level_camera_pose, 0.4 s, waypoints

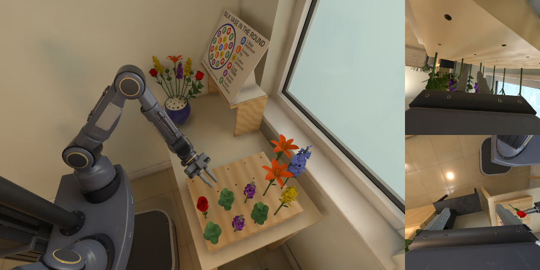R -156 398 -112, 0 100 0, -20 0 98, 110. L 2 748 349, 66 45 -60, 66 4 75, 21. Base. Camera 806, -4 77 63, 100 6 0
R461599222500600500480500598110 L500687337566545440566504575021 B500500500

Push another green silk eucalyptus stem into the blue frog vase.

L507690321554549432579500562021
